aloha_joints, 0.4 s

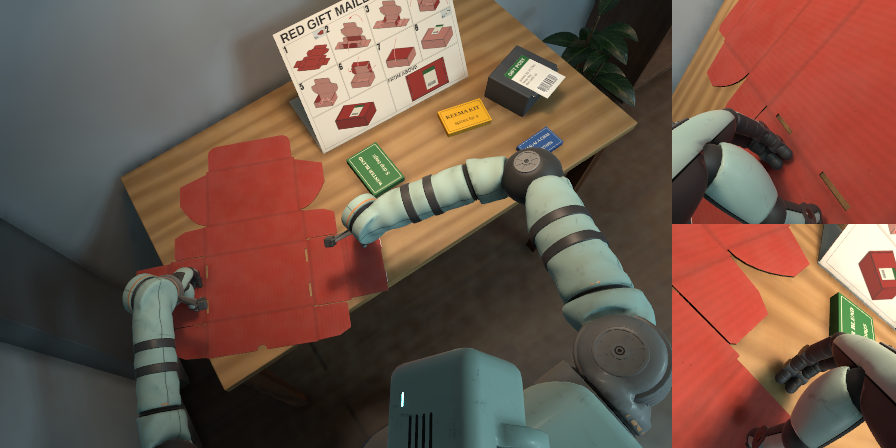R joints 83 43 -88 91 80 -85 124, 551 -125 797, -18 8 -98, 90 -40 -20, 44, tips 13 11 105, 17 67 105, 4 68 105. L joints 54 37 -28 65 76 -84 20, 630 252 800, -18 8 -98, -89 40 20, 44, tips 13 -11 104, 17 -67 105, 3 -67 105. Torso joints 217. Base. Camera 136 57 1811, 42 -13 -90, -52 -85 -12
[0.948, 0.645, -0.486, 1.141, 1.318, -1.460, 0.353, 0.54, 0.013, -0.011, 0.104, 0.017, -0.067, 0.105, 0.003, -0.067, 0.105, 1.441, 0.749, -1.538, 1.582, 1.392, -1.481, 2.165, 0.54, 0.013, 0.011, 0.105, 0.017, 0.067, 0.105, 0.004, 0.068, 0.105, 0.217, 0.000, 0.000, 0.000]

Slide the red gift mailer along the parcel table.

[0.945, 0.644, -0.489, 1.144, 1.315, -1.465, 0.370, 0.55, 0.013, -0.011, 0.104, 0.018, -0.067, 0.106, 0.004, -0.068, 0.105, 1.440, 0.752, -1.545, 1.621, 1.394, -1.501, 2.206, 0.55, 0.013, 0.011, 0.105, 0.018, 0.068, 0.106, 0.004, 0.067, 0.104, 0.216, 0.000, 0.000, 0.000]
